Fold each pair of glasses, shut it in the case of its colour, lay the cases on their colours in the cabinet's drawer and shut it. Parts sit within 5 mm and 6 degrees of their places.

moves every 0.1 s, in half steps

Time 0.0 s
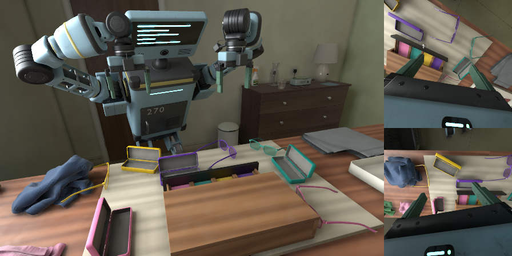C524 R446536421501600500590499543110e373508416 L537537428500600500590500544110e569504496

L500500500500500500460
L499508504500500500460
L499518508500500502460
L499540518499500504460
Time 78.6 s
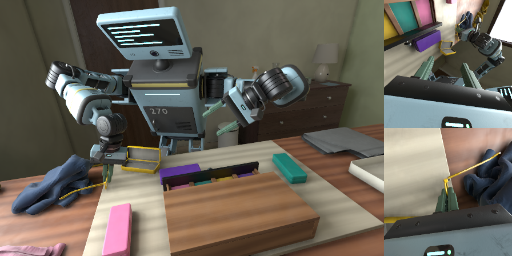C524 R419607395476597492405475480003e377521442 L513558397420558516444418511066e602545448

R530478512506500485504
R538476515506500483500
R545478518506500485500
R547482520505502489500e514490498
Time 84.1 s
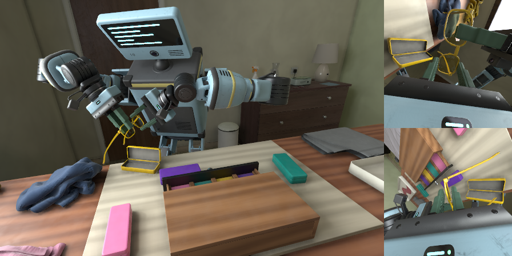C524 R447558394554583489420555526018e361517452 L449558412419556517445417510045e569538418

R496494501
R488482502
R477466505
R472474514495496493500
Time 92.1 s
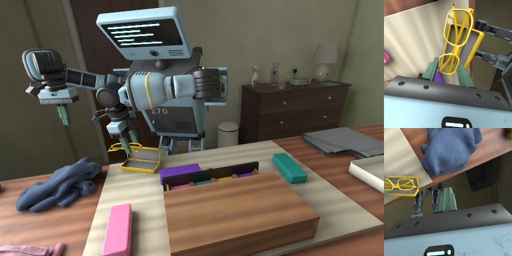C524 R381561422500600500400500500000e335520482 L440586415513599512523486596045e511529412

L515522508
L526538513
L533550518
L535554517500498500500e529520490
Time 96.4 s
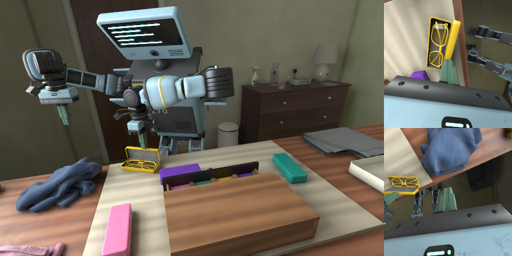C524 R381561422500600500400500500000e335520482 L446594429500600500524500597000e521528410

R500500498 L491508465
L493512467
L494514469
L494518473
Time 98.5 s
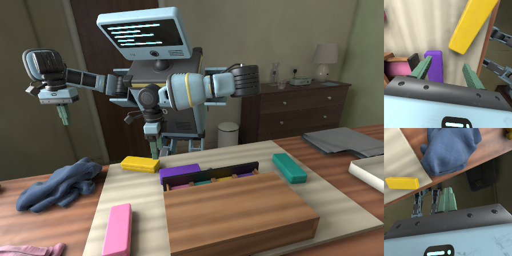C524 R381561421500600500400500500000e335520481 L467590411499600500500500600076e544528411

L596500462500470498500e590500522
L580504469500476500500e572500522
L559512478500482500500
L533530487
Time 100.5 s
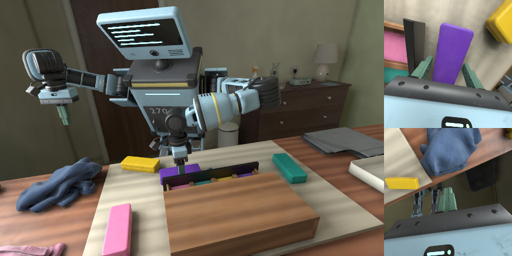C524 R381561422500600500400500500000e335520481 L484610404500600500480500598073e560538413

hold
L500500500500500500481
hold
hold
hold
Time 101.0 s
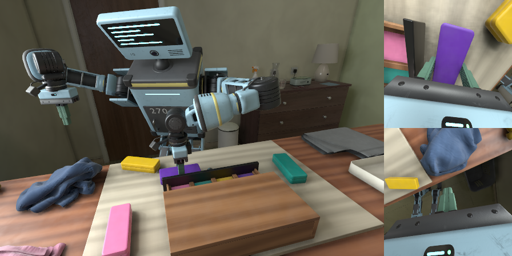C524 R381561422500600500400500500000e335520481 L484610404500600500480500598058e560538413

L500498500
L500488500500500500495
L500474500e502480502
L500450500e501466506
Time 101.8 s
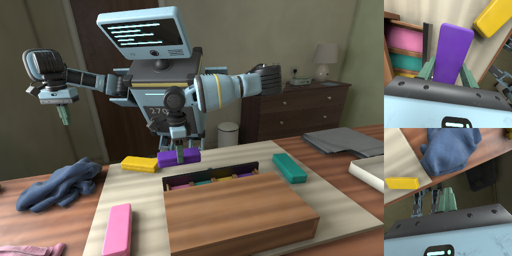C524 R381561422500600500400500500000e335520481 L484590404500600500480500598058e561529416

L500464500
L500484498
hold
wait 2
B500501501
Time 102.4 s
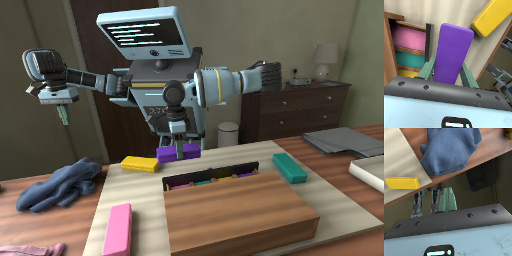C524 R381561422500600500400500500000e335520481 L484586404500600500480500598058e561527416

B500505503
B500511507
B500517511
B501523514
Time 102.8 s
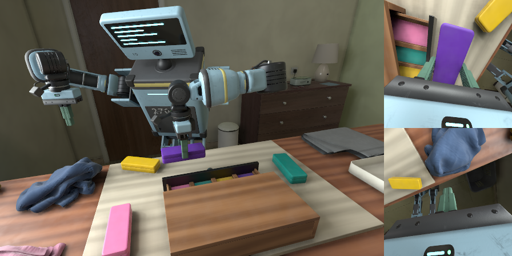C524 R387561419500600500400500498000e340520478 L490587403500600500478500597058e567527417

B501527517
B500531519
B500533521
B500535522
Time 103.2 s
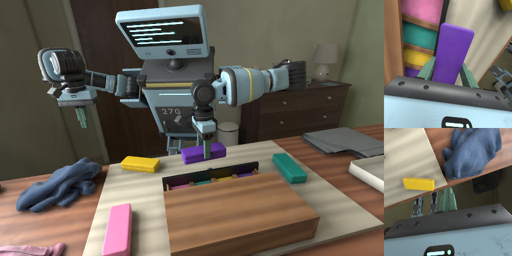C524 R405561412500600500400500492000e355520468 L510587402500600500472500596058e585527420

B500536523
B500536523
B500535522
B500533521
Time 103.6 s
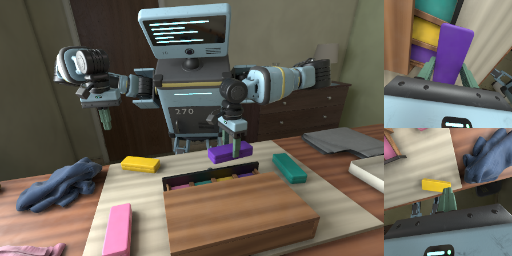C524 R428561405500600500401500485000e374520458 L533587402500600500466500594058e607527425

B500530519
B501526517
B501521514
L498498500 B500516510
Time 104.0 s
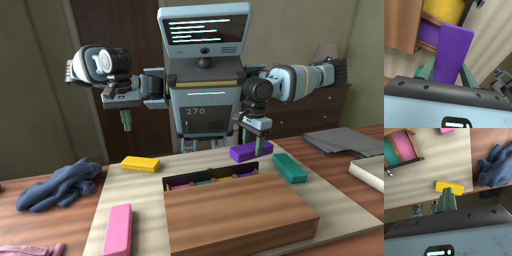C524 R444561401499600500402499481000e389520450 L549587403500600500461500592058e623527430

B500510507
B500505503
hold
hold
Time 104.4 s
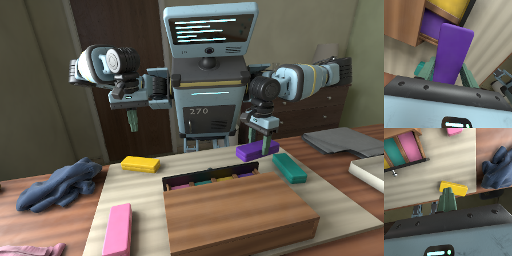C524 R450561399500600500402500479000e393520449 L555586404500600500460500592058e627527431

hold
hold
R514506500500500500540 L502494500500510500500
R531514502 L502488500500522500500
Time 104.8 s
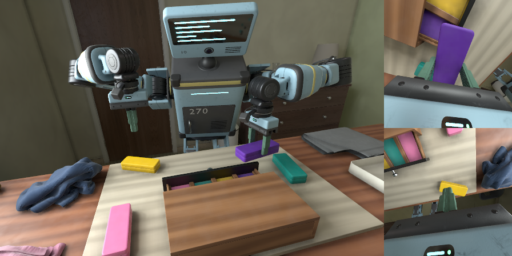C524 R451561400500600500402500479005e393520448 L555586404500600500463500593058e627527431

R557526502 L504478497500542500500
R579538501 L506470497500558500500
R593544503 L508466497500568500500
R599546502e559492447 L508464497500572500500e503490506
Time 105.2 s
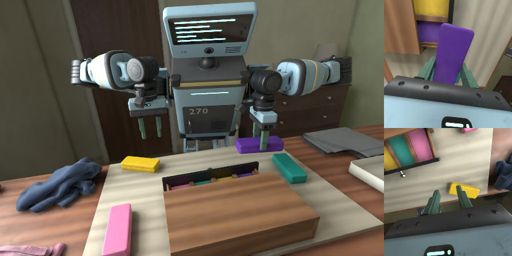C524 R466569400499600500402499479040e401519440 L556580403500600500501500600058e628526432

R599546502e565492448 L508462497500574500500e505490505
R600546504e569500448 L508462499500572500500e505492505
R599544502500500498500e574506449 L506464499500572502500e503496504
R599544502e578508453 L508462497500574500500e503496504
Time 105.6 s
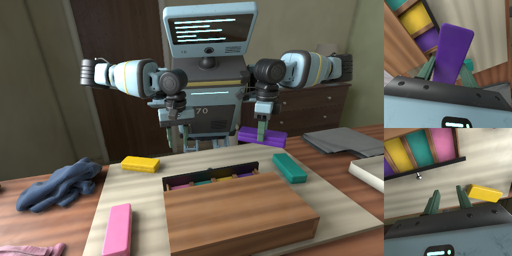C524 R488578400499600500402499479040e417519428 L557572403500600500553500585058e629525433

R597546503e581512456 L508462497500574500500e500496502
R595544503e584514462 L506462497500574500500e500494502
R581538503 L506464497500570500500e500494502
R563532503500498498500 L508468497500564500500e498496500
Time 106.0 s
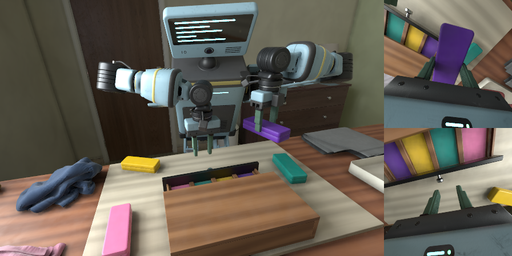C524 R506587401499600500402499479040e434522420 L559565402500600500586500551058e629524433

R536528501 L504476497500550500500
R514526500 L502484500500532500500
R502516500 L500492500500516500500
hold
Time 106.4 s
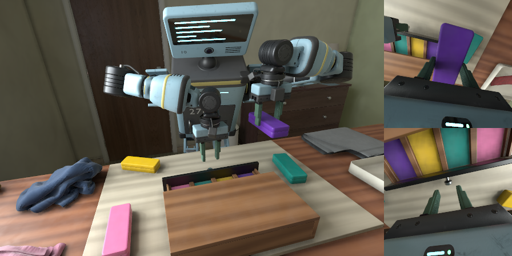C524 R513593401500600500402500478040e439524418 L560561402500600500598500521058e628524433

hold
hold
R500514500
R498528498 L500498500
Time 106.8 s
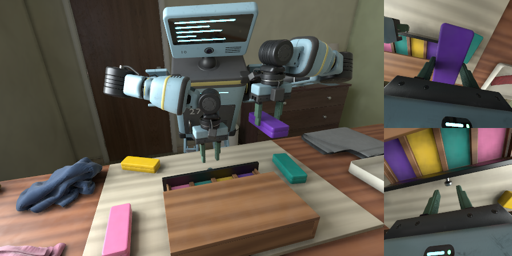C524 R513595401500600500402500478040e439525418 L560561402500600500598500520058e628524433

R498540498500502500500
R498542498
R500540500
R500532500
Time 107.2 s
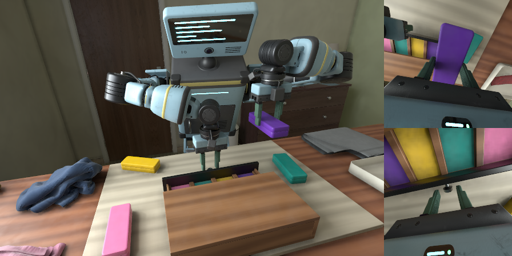C524 R512603401500600500402500479040e439530417 L560561402500600500598500521058e628524433

R500526500
R500518500
R500510500
R500504500
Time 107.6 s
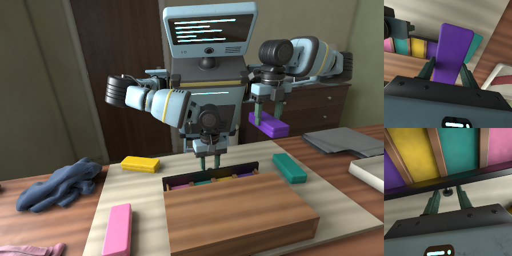C524 R512607400500600500402500479040e440532416 L560561402500600500598500521058e628524433

hold
hold
R500500500500500500479
hold
hold
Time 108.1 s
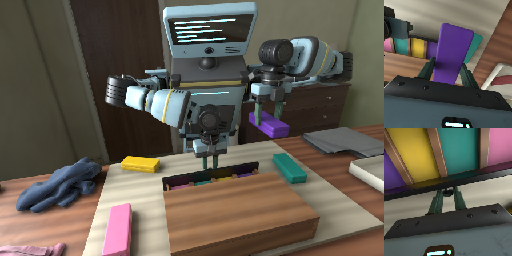C524 R512607400500600500402500479023e440532416 L560561402500600500598500521058e628524433

hold
R498500502
R497500510500500500494
R495500523
R490500544
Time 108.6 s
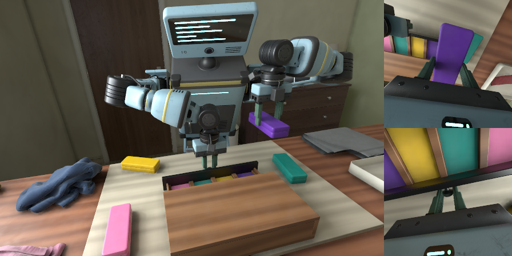C524 R512607402500600500402500479023e439532416 L560561402500600500598500521058e628524433

R486498560
R485498569e483486506
R485498569e489480508
R488498558e491486505
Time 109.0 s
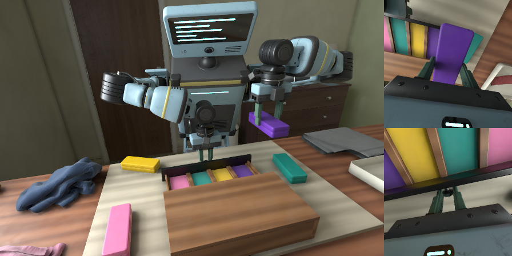C524 R509607415500600499402500480023e436529418 L560561402500600500598500521058e628523433

R490498546
R494498529
R497498519
R497498508
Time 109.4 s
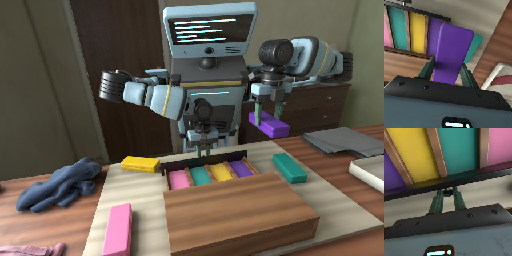C524 R508607422500600500402500480023e435528418 L560561402500600500598500521058e628524433

R499498504
hold
hold
R500498502500498500513
hold
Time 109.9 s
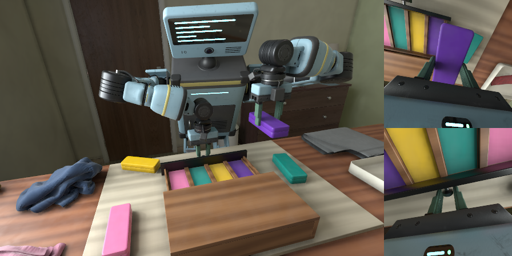C524 R507607423500600500402500479033e434528418 L560561402500600500598500521058e628524433

hold
R500500498
R500486498 L496506501
R500462498 L488518500
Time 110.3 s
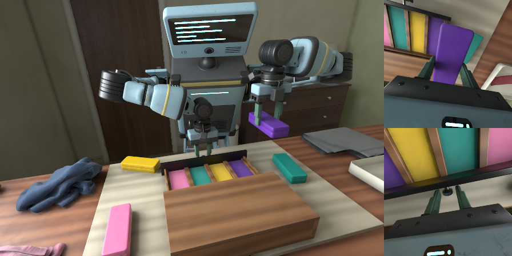C524 R507606423500600500402500479036e434527418 L559561402500600500598500521058e628524433

R488450500500496500500 L476540501
R470454500500486500500 L462566501
R443468500500472500540 L452584501e472530474
R417480498500460500500 L447590499e468532472
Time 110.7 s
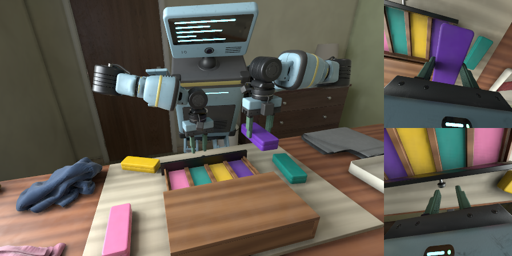C524 R501596423500600500405500469039e426523422 L552574402500600500598500521058e624529429

R399486498500452500500 L450584501e464532473
R393490499500448502500 L456570502
R393490499500446502500 L470548502
R393488499500446500500e402514580 L486524500500498500500
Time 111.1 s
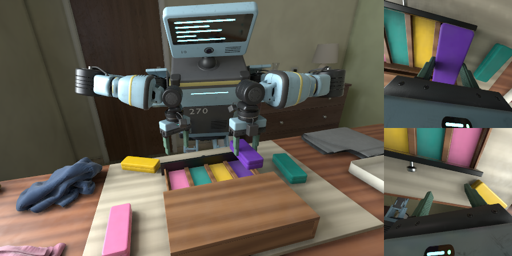C524 R479594422500600500423500436076e404526435 L543589402500600500598500521058e617535424

R393488499500446500500 L496508499
R393488499500446502500
R393488499500446502500
R399488498500448502500
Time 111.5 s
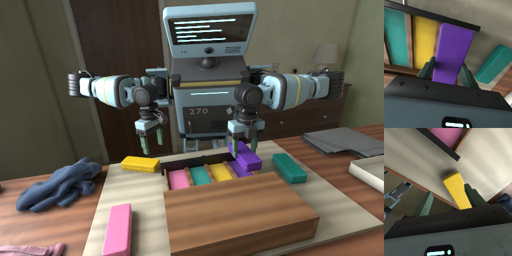C524 R456591422501600500454500411076e385532454 L542591402500600500598500521058e617536423

R415502500500458502500
R443524500500470502500
R470540500502482500500
R488544500
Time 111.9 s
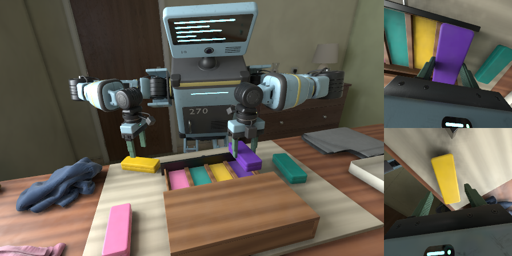C524 R442595422501600500476500403076e379538466 L542590402500600500598500521058e617536423

R498534498
R502516500
R500504500
hold
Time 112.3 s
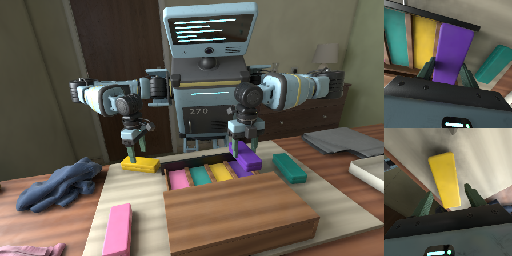C524 R442600422500600500477500403076e378540466 L542590402500600500598500521058e617536423

R500500500
L500510498
L501528496
L501542494
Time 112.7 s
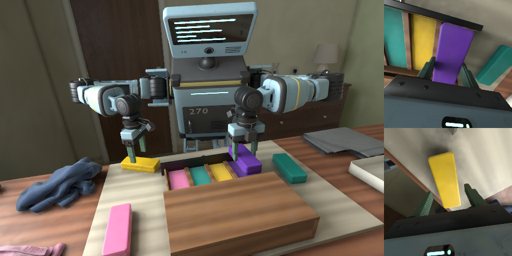C524 R442600422500600500477500403076e378540466 L543594401500600500598500521058e617537423

L501544494
L501540496
L500530498
L500520500
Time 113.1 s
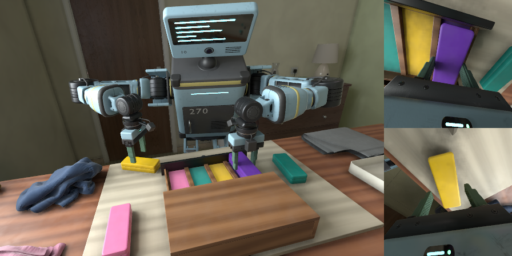C524 R442600422500600500477500403076e378540466 L543602400500600500598500521058e617542423

L500514500
L500512502
hold
hold
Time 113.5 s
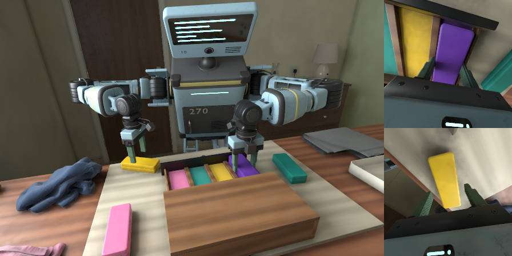C524 R442600422500600500477500403076e378540466 L543604400500600500598500521058e617543423

hold
L500498500500498500510
L500498500500498500507
L500500500
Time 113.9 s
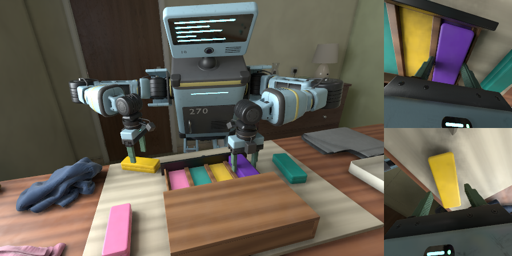C524 R442600422500600500477500403076e378540466 L543604400500600500597500522065e617543423

hold
R500506500e504494497 L500494500
R502518502 L500480500
R502528502498502500500 L500458500
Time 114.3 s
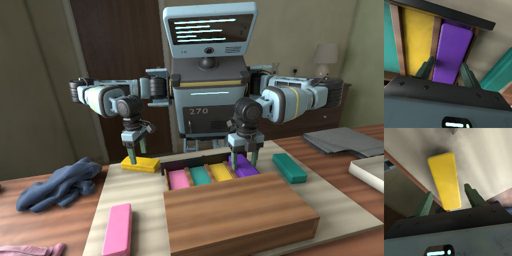C524 R442601422500600500477500403076e379539465 L543602400500600500597500522065e617542423

R500538502 L500440500e503466504
R500536502 L500440498e501464504
R500528502 L500458500e503476504
R502516500 L500478500e500486502
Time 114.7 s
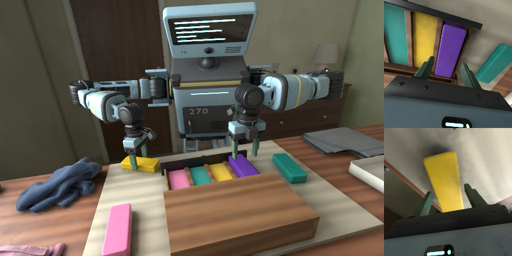C524 R442609423500600500476500403076e379541465 L543591400500600500597500522065e617536423

L500492500
hold
hold
R500500500500500500477
hold
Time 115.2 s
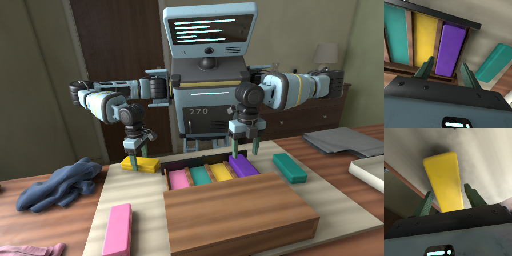C524 R442609422500600500476500403069e379542464 L543590400500600500597500522065e617535423

hold
hold
R500498500 L502500500500502500511
R500488500500500500495 L512500502
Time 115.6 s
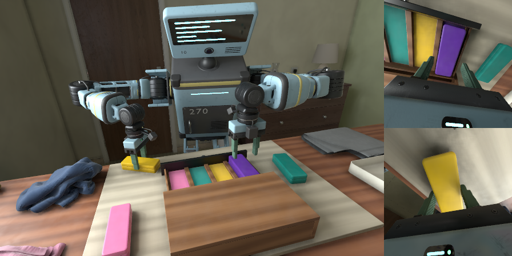C524 R442609422500600500476500403058e379542464 L543590400500600500598500522073e617535423

R500470498 L529500504500502500500
R500444498 L556500508500506500500
R506424499500502500500 L579500513500508500500
R522426495500510500500e514466482 L593500517500510500500
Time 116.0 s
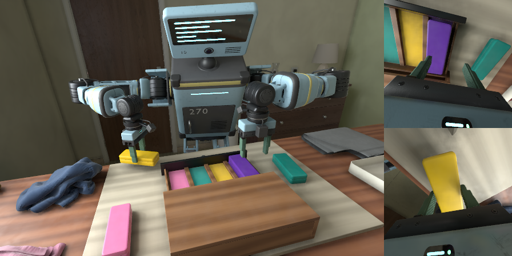C524 R442599422500600499475500403058e379539465 L554590402500600500598500518076e627536429

R542442486500516500500 L600500518500510500500
R566468479502526500500 L601500516500510500500
R585488472502534500500 L601500516500510500500
R597498470500536500500e570466407 L593502515500510500500e562504568
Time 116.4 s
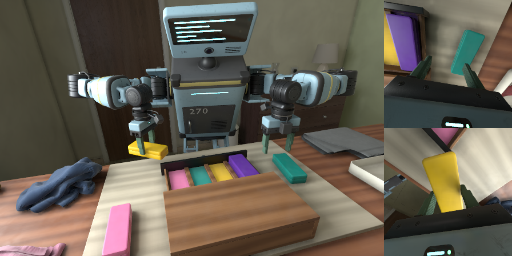C524 R456591418500600500458501409058e387531452 L575590406500600500599500510076e644539443

R599498470498538500500e575466415 L579506513502510500500
R597498470498538500500e578472422 L554526509
R597500468500538500500e583478428 L529546506
R597500468500540500500e586480435 L512546502
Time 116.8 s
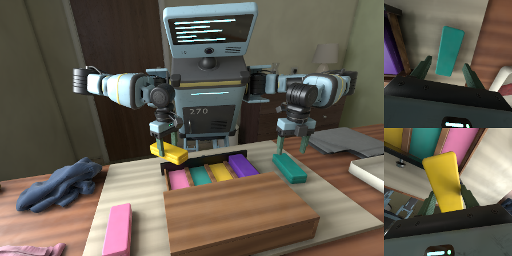C524 R477590412500600500434500425057e404525434 L588595408500600501600500506076e651541452

R597500468500540498500e589486443 L504534499
R597500470500538498500e592492449 L500518500498502500500
R599498470498538500500e593494455
R599500470498538500500e598492462 L500500500500500500500
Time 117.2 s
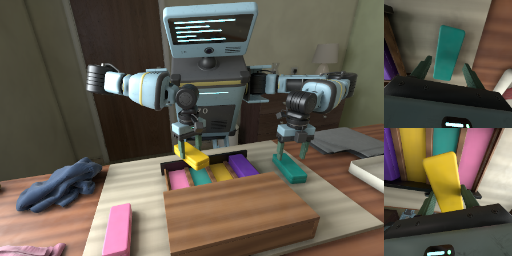C524 R498590405500600500415500447058e425523423 L588600408500600500600500505076e652543453

R597500470500538500500e597492470 L500500500
R591498471500536500500
R583500474500534498500
R562500479498524498500
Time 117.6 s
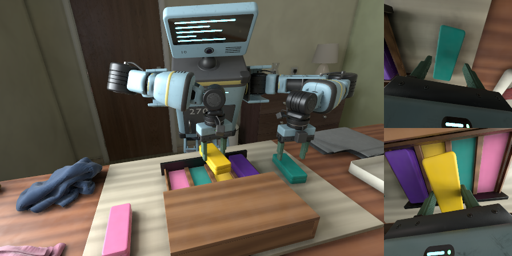C524 R518590399500600501404500472058e445522418 L588600408500600500600500505076e651543453

R539498487498514500500
R517498494500508500500
hold
hold
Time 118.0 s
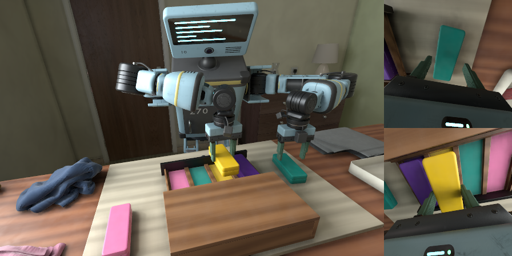C524 R523590397500600500402500479057e450523417 L588600408500600500600500505076e651543453

hold
hold
hold
R500518498
R501538496
